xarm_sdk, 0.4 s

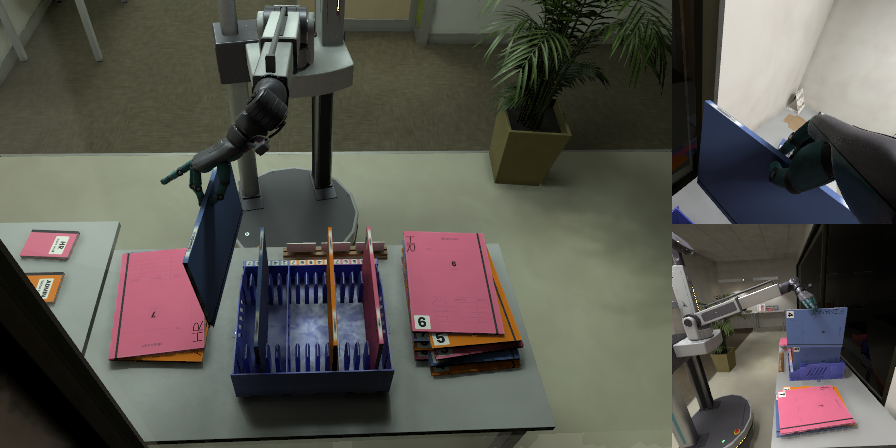R 821 -295 509, 34 -19 -92, -5 -98 18, 3, tips 22 42 120, 22 63 123, 3 57 124, -18 142 93, -38 120 82. Base. Camera 1646 -231 1359, -63 17 -76, 22 97 3
arm.set_servo_cartesian([820.9, -295.1, 508.6, 169.0, -20.0, 1.0])
arm.set_gripper_position(25)
arm.move_thumb(21.8, 42.4, 119.9)
arm.move_index(22.5, 63.2, 122.7)
arm.move_middle(3.4, 57.1, 123.8)
arm.move_ring(-17.7, 141.5, 92.9)
arm.move_little(-38.3, 119.7, 82.4)
base.move(0.0, 0.0, 0.0)

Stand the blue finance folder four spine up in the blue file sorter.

arm.set_servo_cartesian([876.5, -195.3, 510.8, 169.5, -20.1, 1.8])
arm.set_gripper_position(0)
arm.move_thumb(21.6, 59.9, 111.1)
arm.move_index(21.6, 52.8, 120.0)
arm.move_middle(4.2, 48.7, 119.9)
arm.move_ring(-17.8, 141.8, 92.8)
arm.move_little(-38.3, 119.7, 82.2)
base.move(0.1, 0.0, 0.0)
